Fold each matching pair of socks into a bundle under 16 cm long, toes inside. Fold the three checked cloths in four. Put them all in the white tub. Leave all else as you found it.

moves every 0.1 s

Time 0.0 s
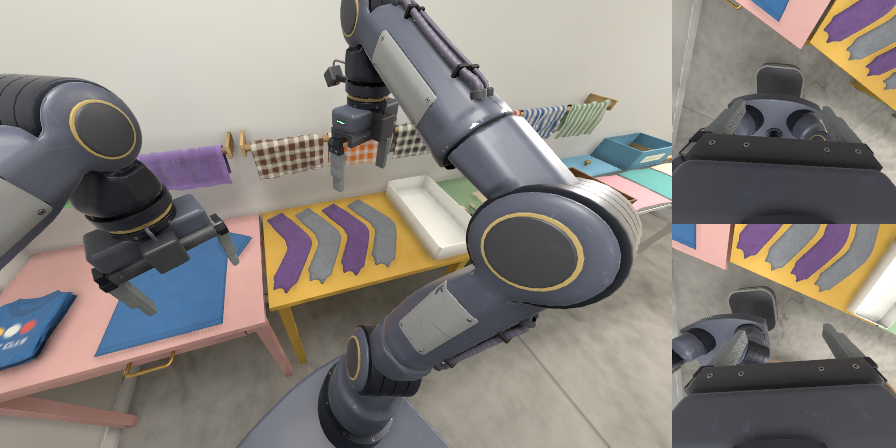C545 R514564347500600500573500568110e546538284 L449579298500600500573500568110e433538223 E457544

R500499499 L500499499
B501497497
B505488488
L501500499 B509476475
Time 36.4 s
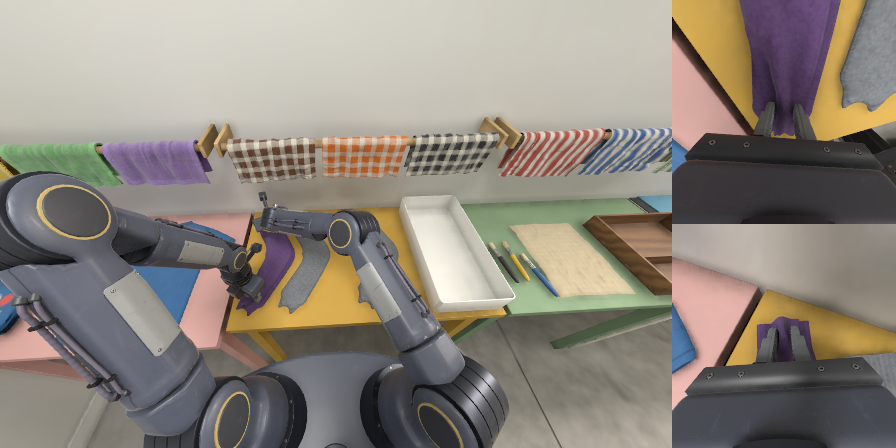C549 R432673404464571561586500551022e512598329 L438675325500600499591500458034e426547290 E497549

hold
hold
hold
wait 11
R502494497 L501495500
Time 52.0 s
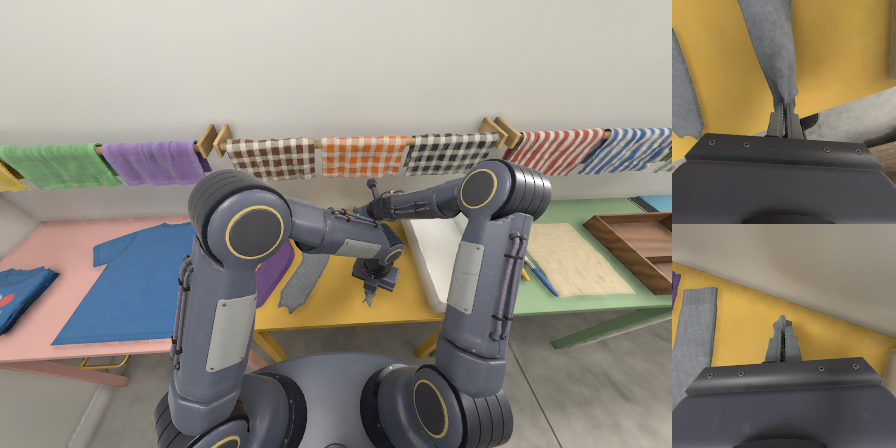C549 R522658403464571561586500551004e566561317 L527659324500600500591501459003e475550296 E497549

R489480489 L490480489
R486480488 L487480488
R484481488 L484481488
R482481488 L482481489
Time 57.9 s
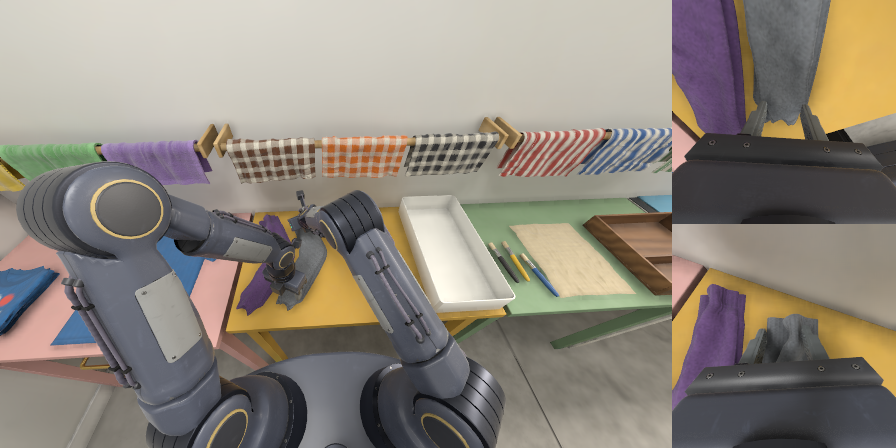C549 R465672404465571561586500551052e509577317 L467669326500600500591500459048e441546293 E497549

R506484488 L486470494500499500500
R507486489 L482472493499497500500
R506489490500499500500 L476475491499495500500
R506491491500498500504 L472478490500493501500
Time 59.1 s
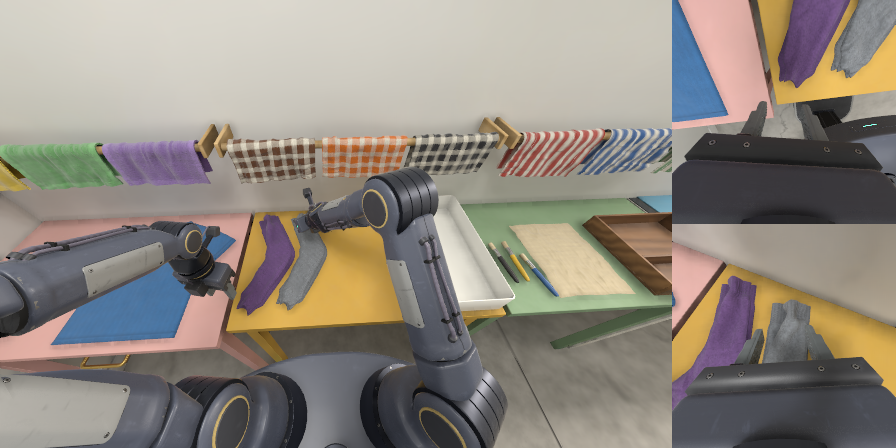C549 R472661394461571558583500556059e527563316 L427644314500600500599500486048e423539251 E497549

R511492490500498500500 L466484487500489501500
R512493489500498500500 L467485487500489501500
R512494490500498501500 L469487487500490500500
R512495491500498501500 L473489489500492500500
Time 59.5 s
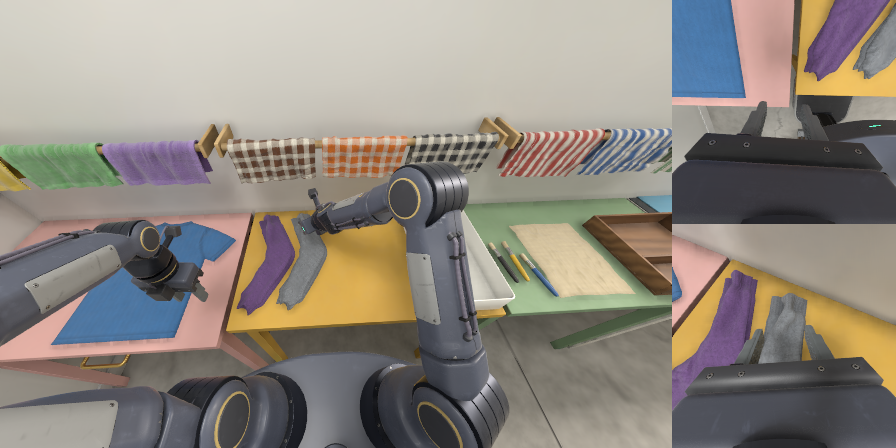C549 R477658390459571557581500558059e537560317 L413638309500600500600500501048e423540242 E497549

R509496493 L481493492499494501500
R505497495500499500500 L488495495499496501500
L495497497
hold
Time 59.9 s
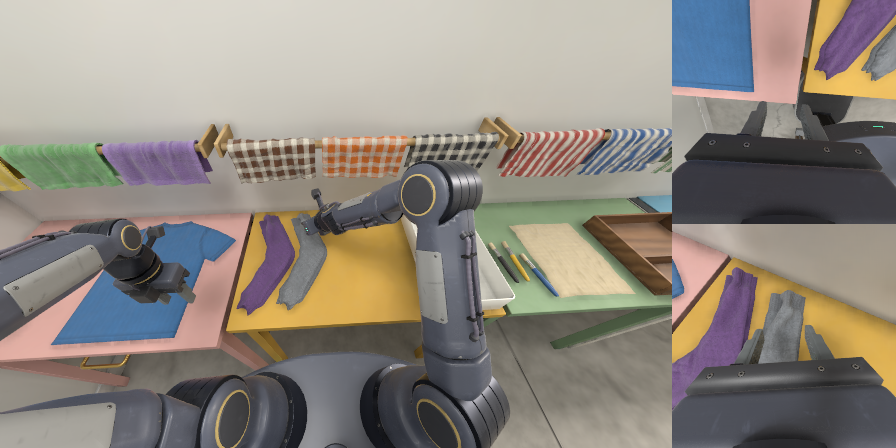C549 R479657389458571556581500559059e541559317 L408636307500600499600500506048e423540240 E497549

hold
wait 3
R502500499 L503500500
R503500499
hold
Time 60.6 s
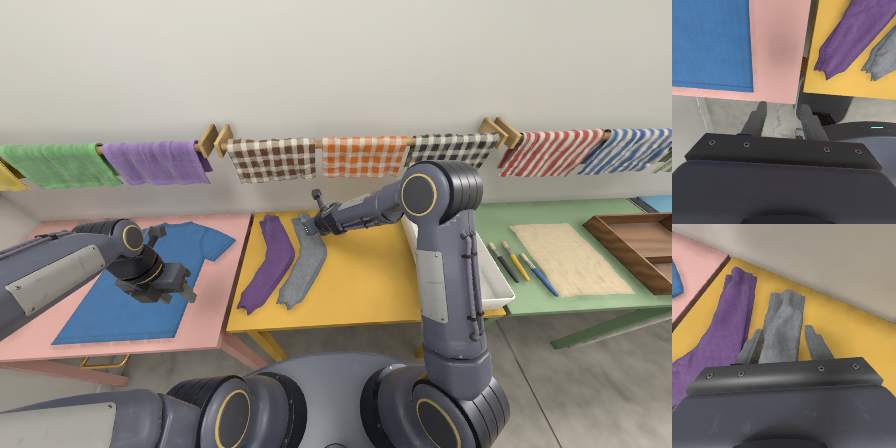C549 R479658389458571556581500559059e542559317 L409636307500600499600500506048e423540240 E497549

hold
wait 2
R501499500501500499500
R502499500
R503499501502499499500
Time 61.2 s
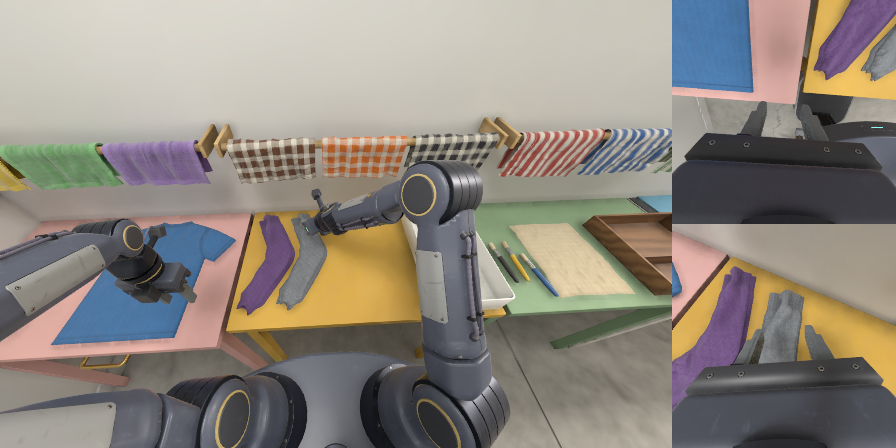C549 R479658389459571557581499559059e541559317 L409636307500600499600500506048e423540240 E497549

R504499502502499498500
R506499503502499497500e502501501 L501499499
R506499503503498496500e506502503
R509500503503498494500e509503504
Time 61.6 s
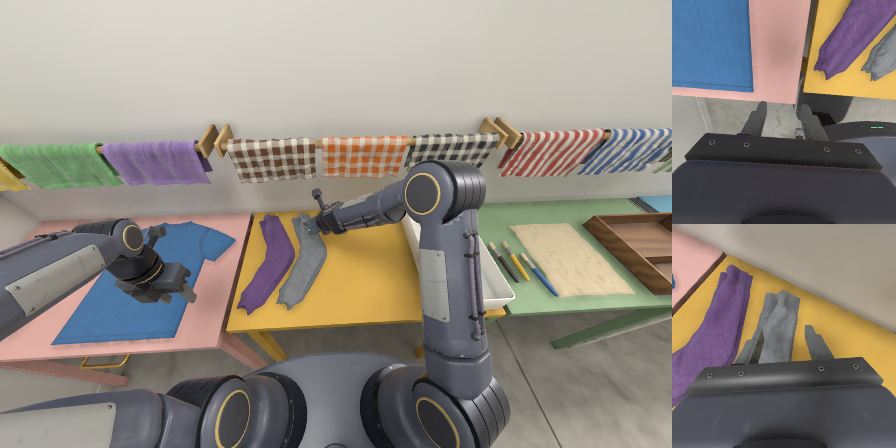C549 R481658390461571559579494561059e543560318 L409636307500600499600500506048e423540240 E497549

R509501502502498493500e508503504
R511502502502498493500e509503504
R512502501502497492500e510503504
R513504499500496491500e511504504
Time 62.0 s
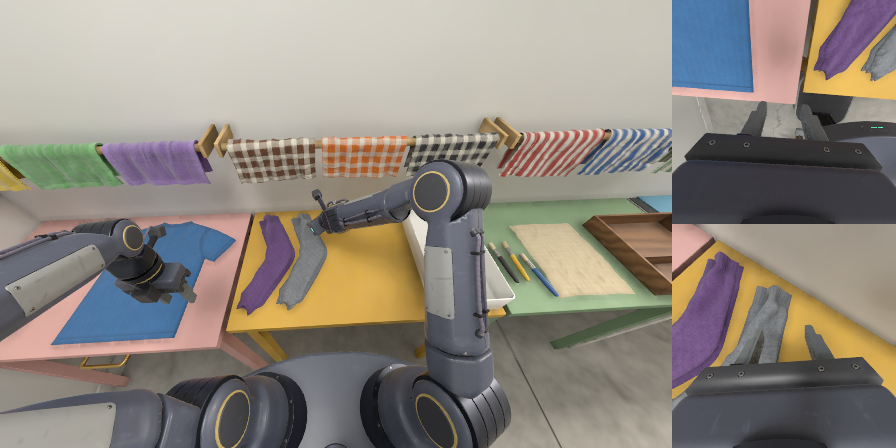C549 R485659391467573559576483563059e547561319 L409636307500600499600500506048e423540240 E497549

R513505497499495491500e511504504
R514506495498494490500e512504505
R514507492497493490500e513505505
R512507489495492490500e513505504
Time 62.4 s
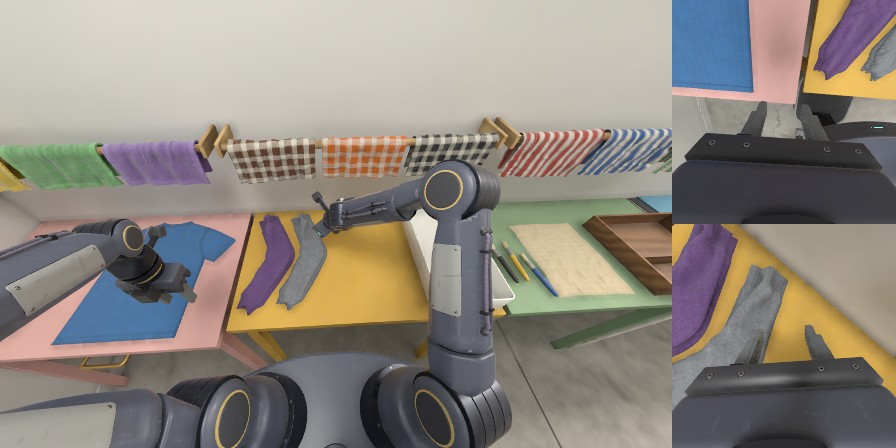C549 R491661390472579555567475570059e552563321 L409636307500600499600500506048e423540240 E497549

R510508487493490490500e513505504
R509507484493489492500e513505504
R507507482492487493500e514505503
R504505479491486494500e514505503
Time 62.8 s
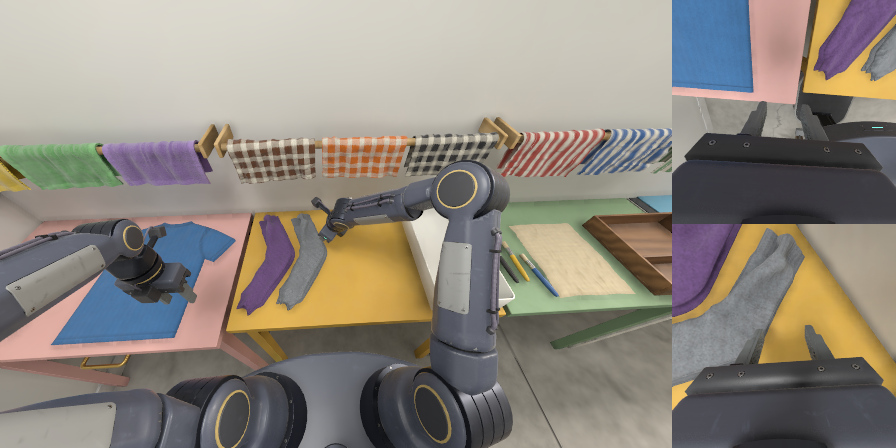C549 R494665383475588542552476582059e558564322 L409636307500600499600500506048e423540240 E497549

R501503479491485496500e513505502
R500502478491485498500e513505502
R498500478492484500500e513505502
R497498478492484501500e512504501
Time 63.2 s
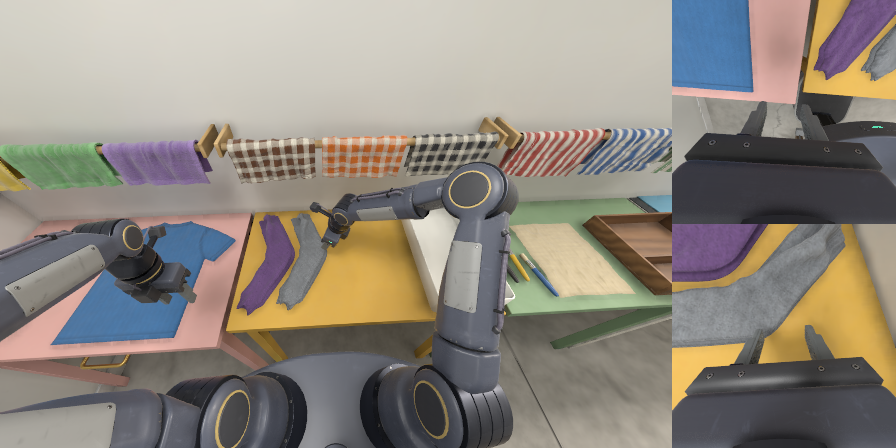C549 R494666374471593524532485593059e563566323 L409636307500600499600500506048e423540240 E497549

R496496479493485502500e511504501
R494494480494486504500e510504501
R494494482495487504500e509503501
R495494484496488504500e507503501
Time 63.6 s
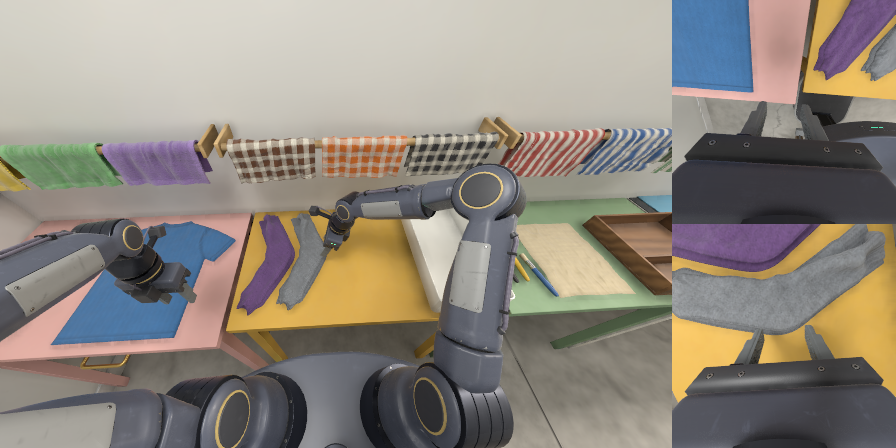C549 R492664366464593509513495599059e567567323 L409636307500600499600500506048e423540240 E497549

R495494487497490504500e506503501
R496495490497492504500e505503501
R497496492498494503500e504503501
R498497495499496502500e502501500
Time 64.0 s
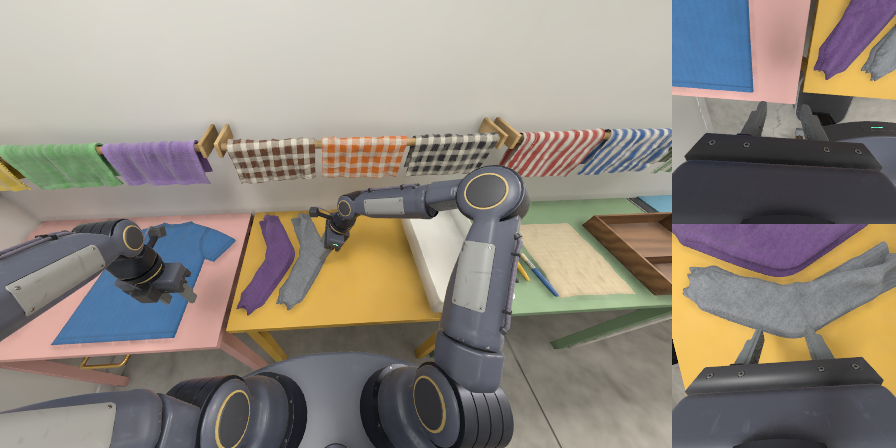C549 R490662362459591501501500600059e569568323 L409636307500600499600500506048e423540240 E497549

hold
hold
hold
R498502499
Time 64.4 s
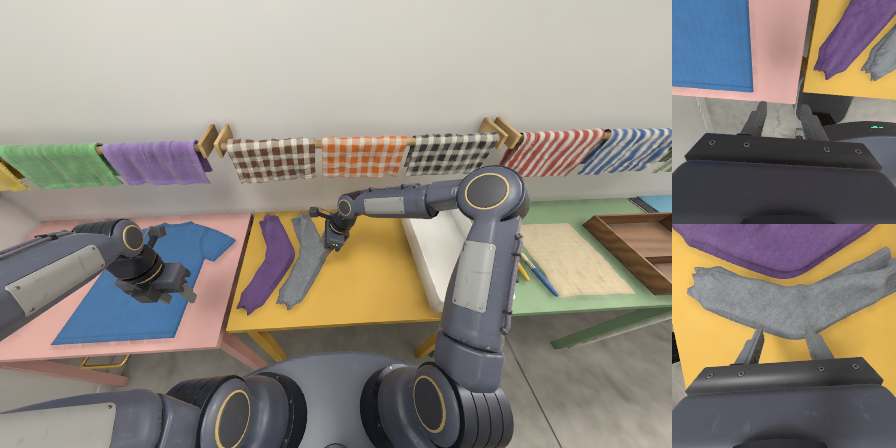C549 R490662362458591500499500600059e569568323 L409636307500600499600500506048e423540240 E497549

R495506499
R491512500
R488515501
R486517501
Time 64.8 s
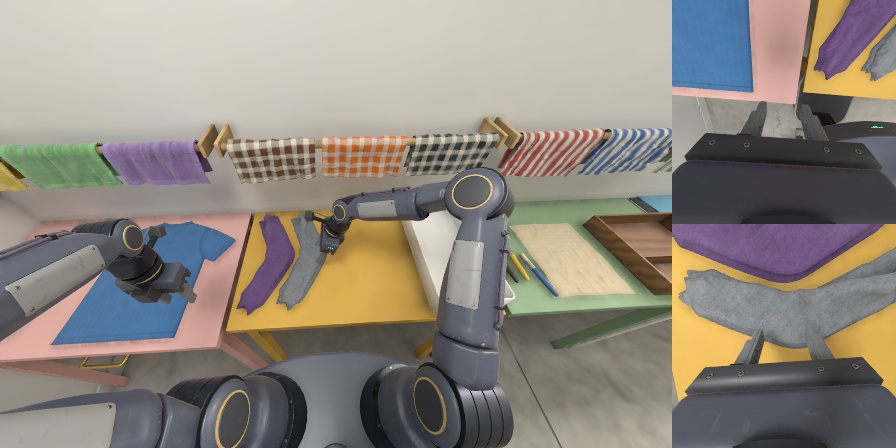C549 R485667362458591500499500600059e566571326 L409636307500600499600501506048e423540240 E497549

R486516501
R490512500
R494507500
R498503500
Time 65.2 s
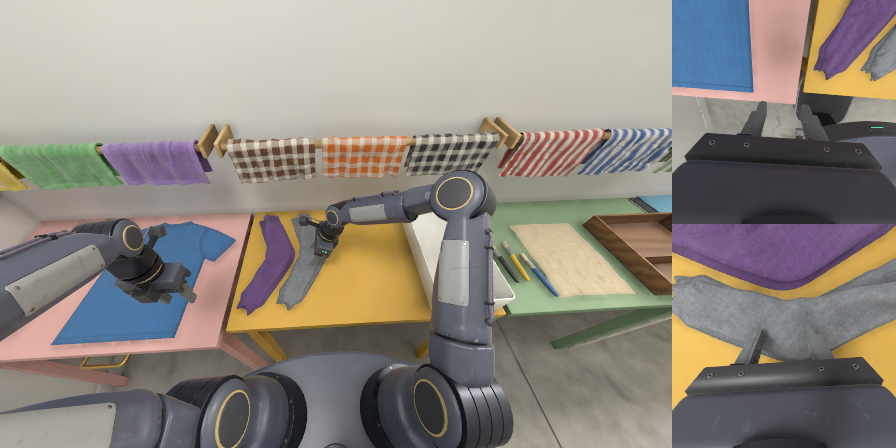C549 R481672363458591500499500600059e561574329 L409636307500600499600500506048e423540240 E497549

hold
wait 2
R500500499
R500501499
R499502499
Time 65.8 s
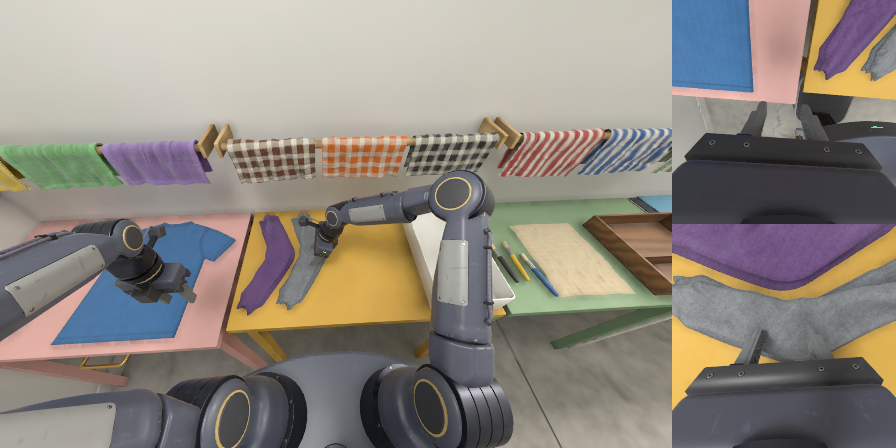C549 R481673362458591500499500600059e561575329 L409636307500600499600500506048e423540240 E497549

R499502499
R499502499
R499502500
R499503500
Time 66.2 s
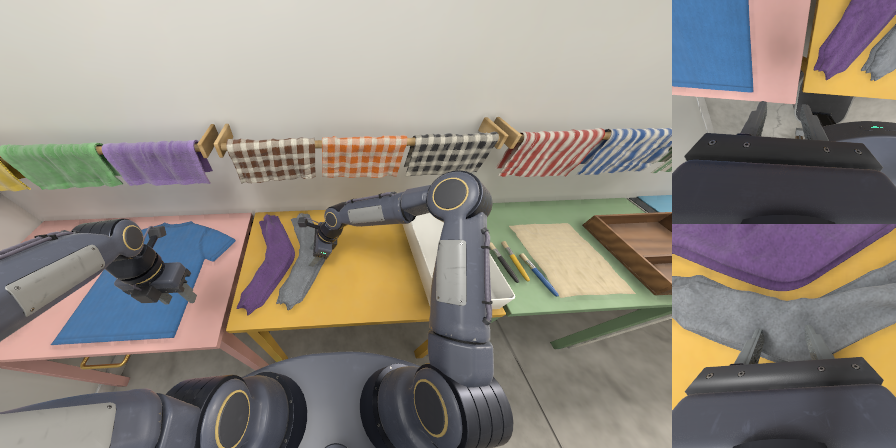C549 R480674363458591500499500600059e560575330 L409636307500600499600500506048e423540240 E497549

R499503499
R499503499
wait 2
R500503499
R500503499500500500490
R500503499500500500490
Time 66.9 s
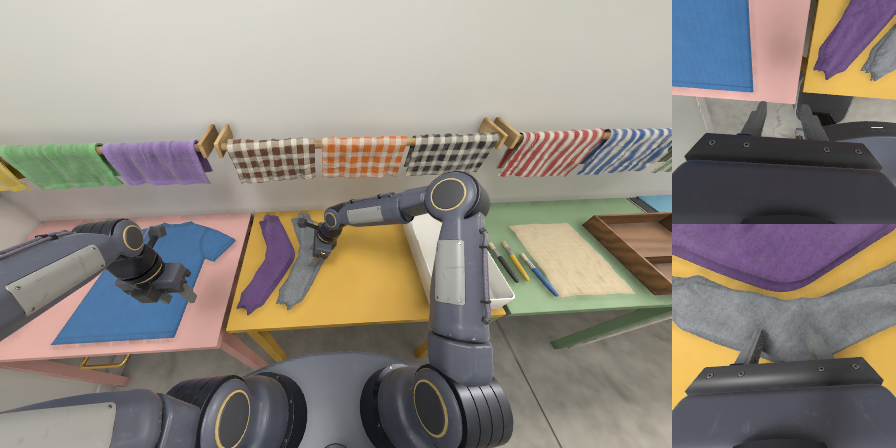C549 R480674363458591500499500600059e560576330 L409636307500600499600500506048e423540240 E497549

R500503499500500500490
hold
R500502499500500500490
R500502498500500500490
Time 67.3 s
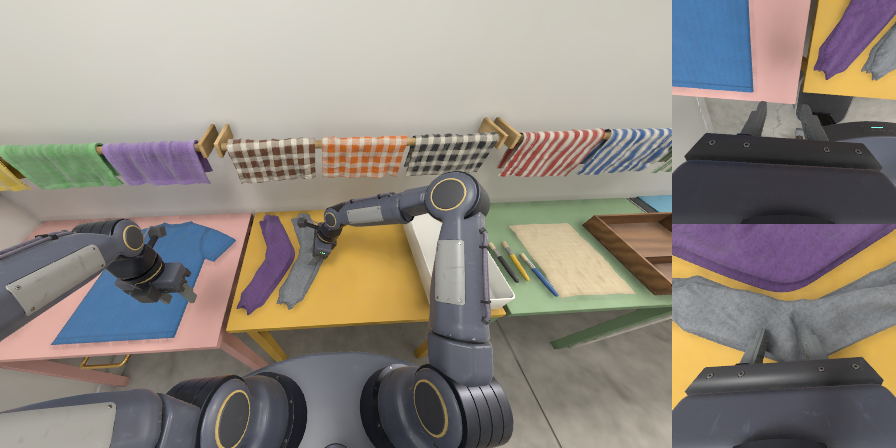C549 R480674363458591500499500600049e560576330 L409636307500600499600500506048e423540240 E497549

R500503498
hold
hold
hold
R501503499500500500490
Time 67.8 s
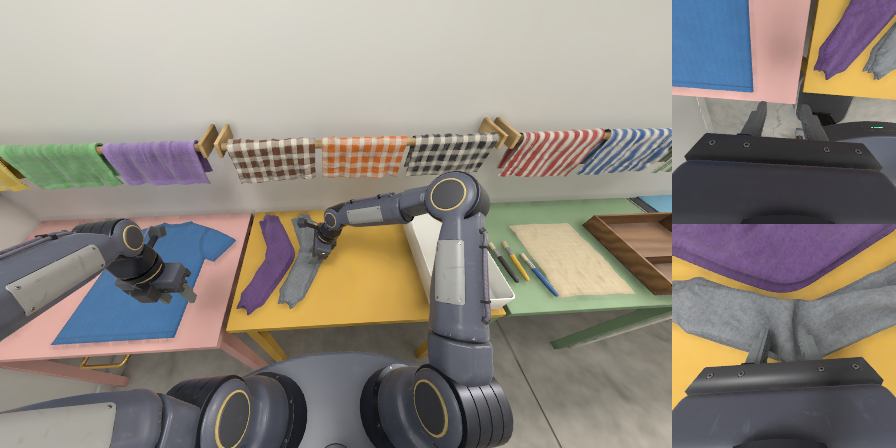C549 R480674363458591500499500600039e560576330 L409636307500600499600500506048e423540240 E497549

R501503499500500500490
R501503499500500500490
hold
hold
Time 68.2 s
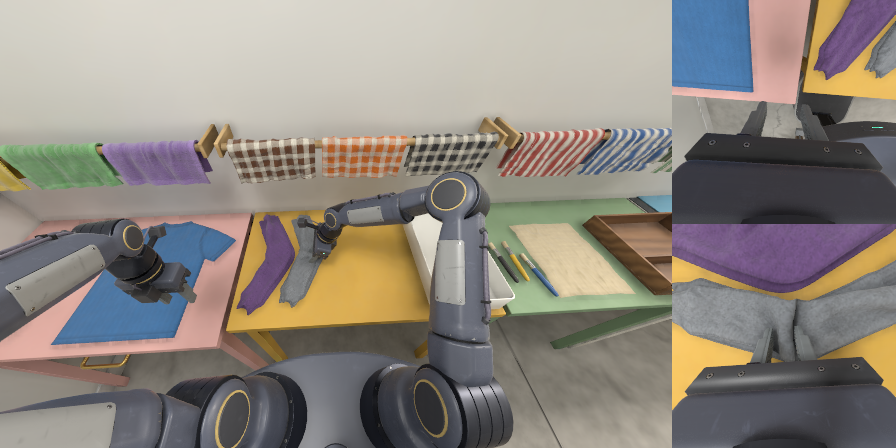C549 R480674363457590500499500600028e560576330 L409636307500600499600500506048e423540240 E497549

hold
hold
hold
R501504498500500500490
R501504498500500500490
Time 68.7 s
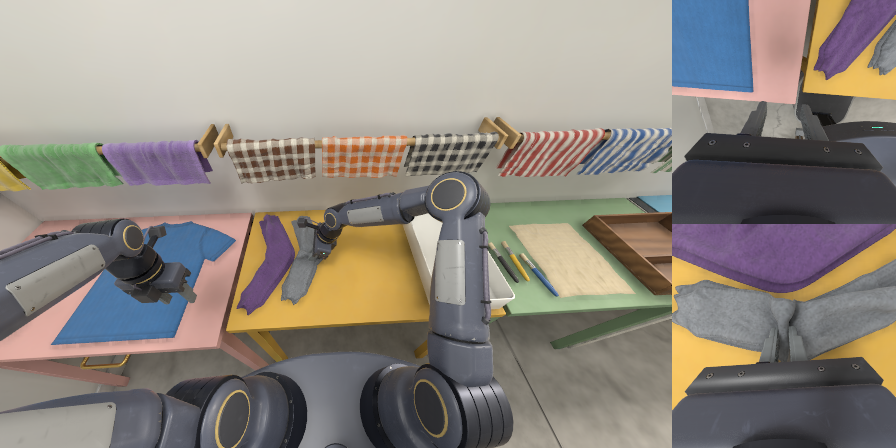C549 R480674363457590500499500600011e560576330 L409636307500600499600500506048e423540240 E497549

R501503498500500499494
R501503499499500499495
R501503499499500500495
R501503498500500500500
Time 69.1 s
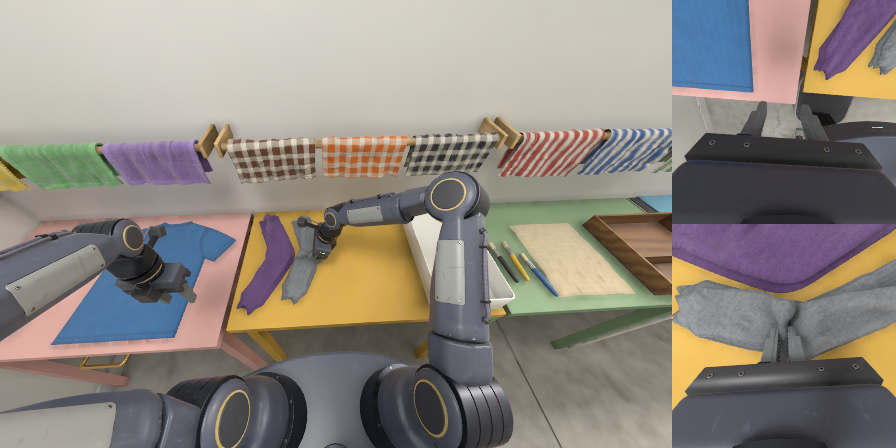C549 R480674363457590500499500600011e560576330 L409636307500600499600500506048e423540240 E497549

hold
hold
R501504499
hold
R501503498
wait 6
R501504499
hold
hold
R501503499
hold
hold
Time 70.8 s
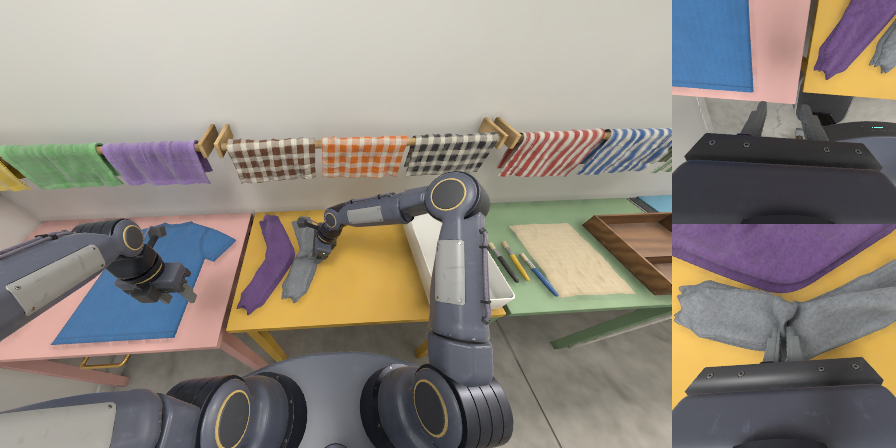C549 R480674363457590500500500600007e560576330 L409636307500600499600500506048e423540240 E497549

hold
hold
hold
hold
R501504498
hold
R501503499
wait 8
R501504498
hold
hold
R501503499
hold
hold
hold
hold
hold
R501504498
hold
hold
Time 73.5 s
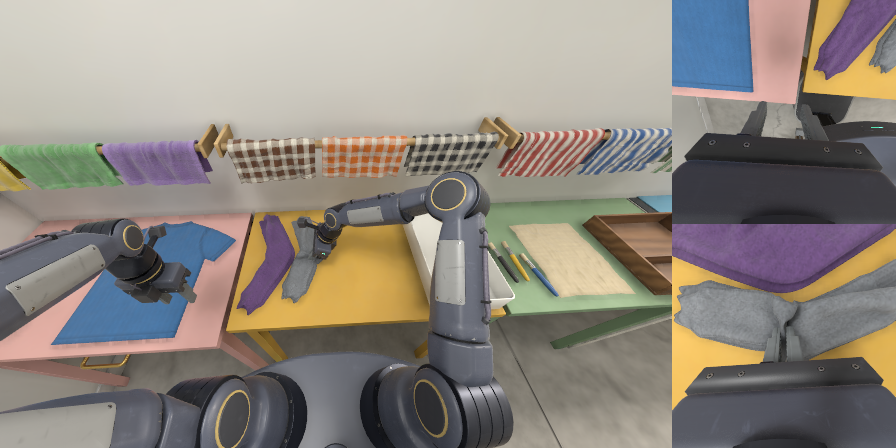C549 R480674363457590500499500600007e560576330 L409636307500600499600500506048e423540240 E497549

R501503499
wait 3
R501500498500500499500
R502496498
R502488499500500498500
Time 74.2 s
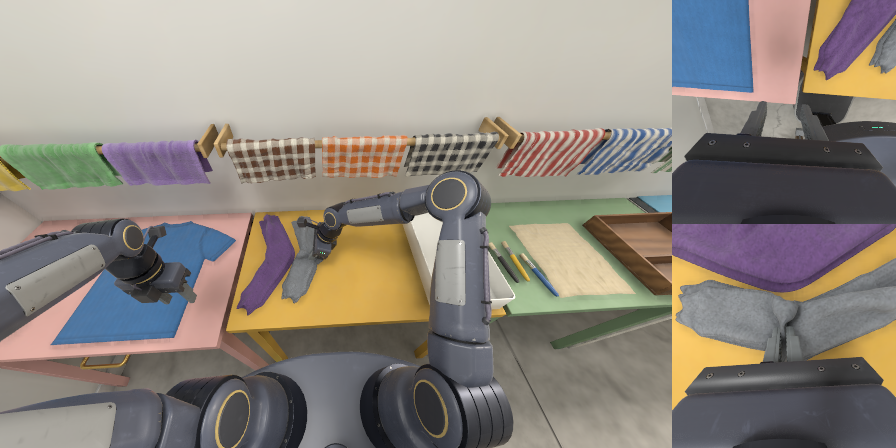C549 R480673362458591500500500600007e560575330 L409636307500600499600500506048e423540240 E497549

R503480499500500497500
R504474499500500496500
R506473498500500495500
R507473499500499495500
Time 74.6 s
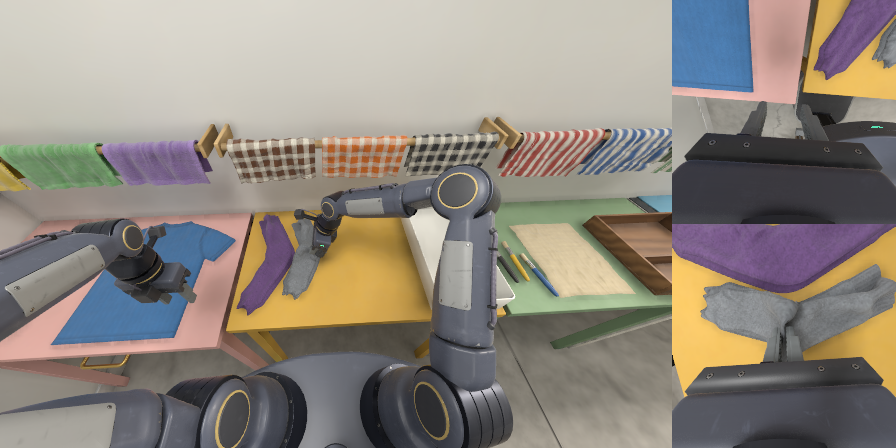C549 R482663362464593500499500600007e559569326 L409636307500600499600500506048e423540240 E497549

R508473499500499495500
R509474497500500495500
R510474496500500494500
R512474495500499494500
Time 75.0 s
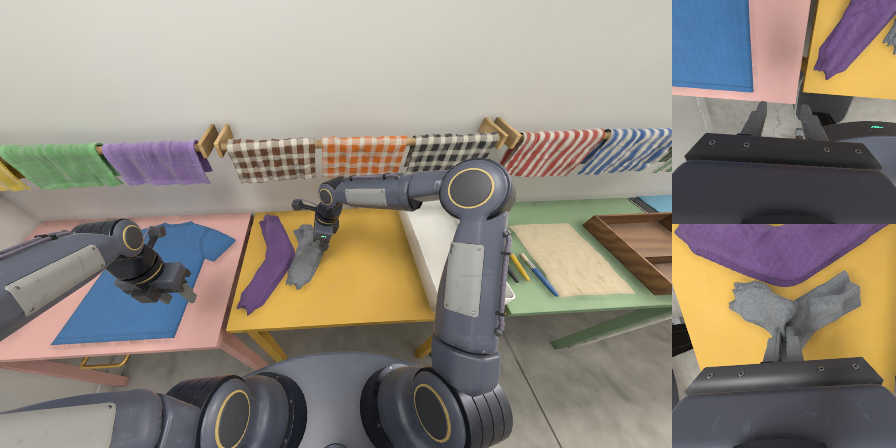C549 R485653362471596500499500600007e559563321 L409636307500600499600500506048e423540240 E497549

R513474494500499494500
R514474492500500495500
R514475492500500495500
R515476491500499494500
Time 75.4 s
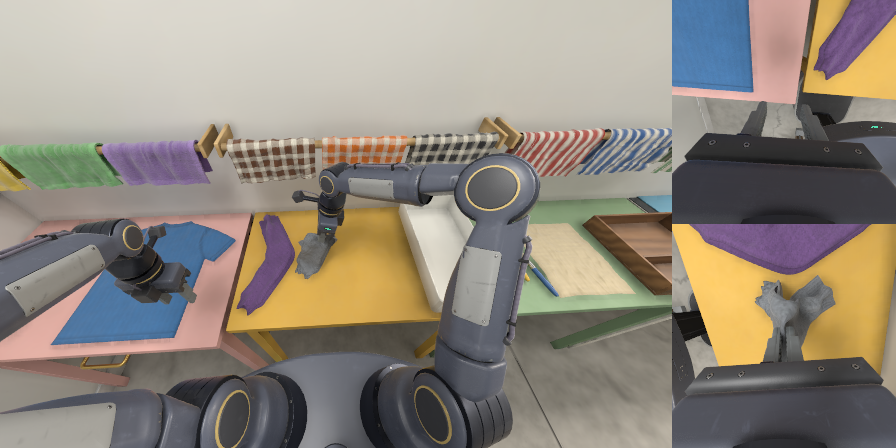C549 R491641359479598499498500600007e561556314 L409636307500600499600500506048e423540240 E497549

R515477491500499494500
R516479490500499494500
R516480490500500495500
R516482489500499496500
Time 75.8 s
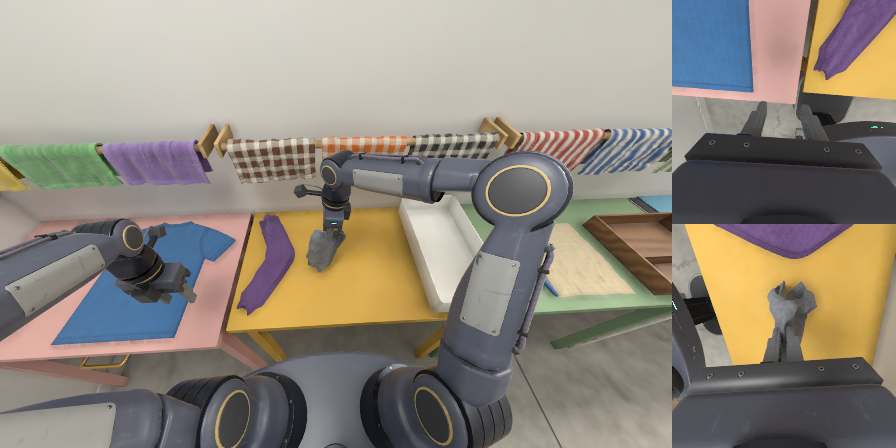C549 R498633355487599500497500600007e562552308 L409636307500600499600500506048e423540240 E497549

R516483487500499496500
R517483485500499496500
R517483484500499496500
R518484483500499496500
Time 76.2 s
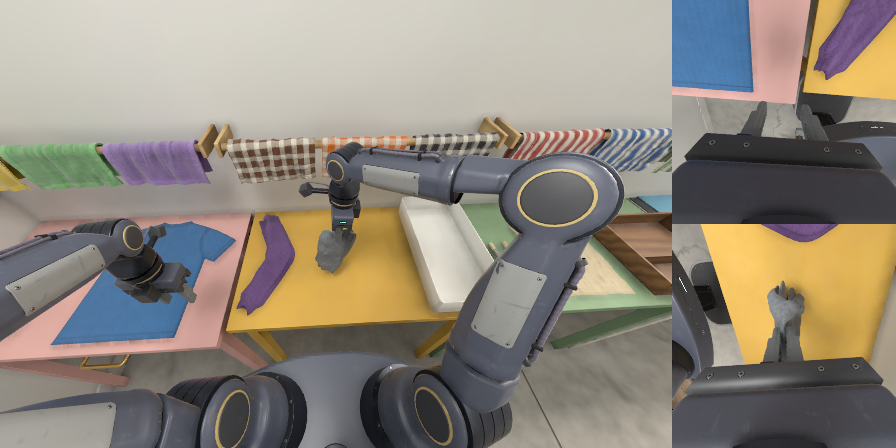C549 R504626349493600500496500600007e566547301 L409636307500600499600500506048e423540240 E497549

R518485482500499497500
R519486481500499497500
R519487481500499496500
R518489481500499496500
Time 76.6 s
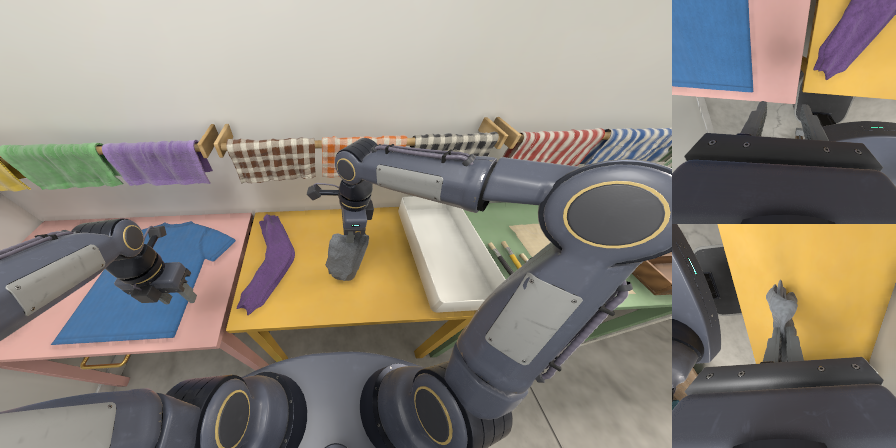C549 R512620342498600500494500600007e570544293 L409636307500600499600500506048e423540240 E497549

R515491483
R511493487500500498500
R507496492
R504498496
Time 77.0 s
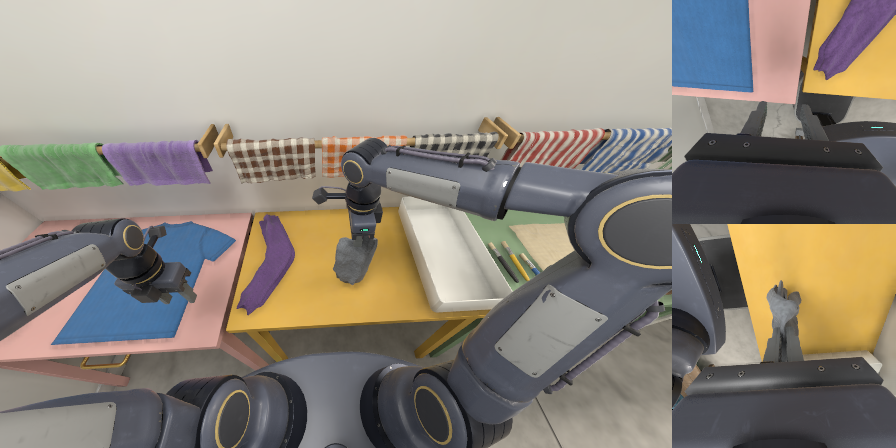C549 R516618337500600500494500600007e573542287 L409636307500600499600500506048e423540240 E497549

R502499498
hold
hold
R501500495
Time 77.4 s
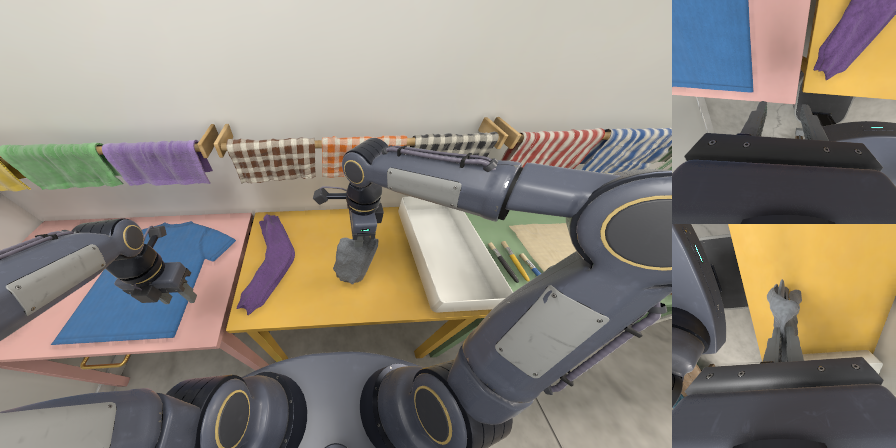C549 R516618337500600500494500600007e573542286 L409636307500600499600500506048e423540240 E497549

R501500490
R501499484
R501500480
R502501479
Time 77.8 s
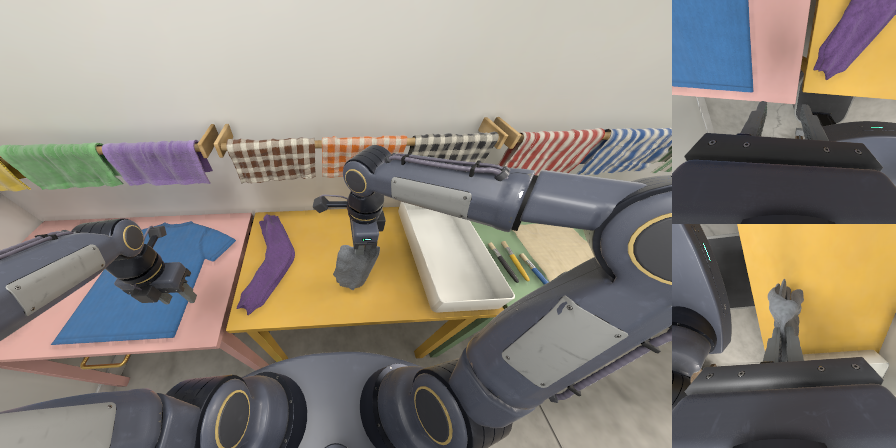C549 R517619330500600500494500600007e574541282 L409636307500600499600500506048e423540240 E497549

R502502481500499500500
R501502485
R501503489
R501505494
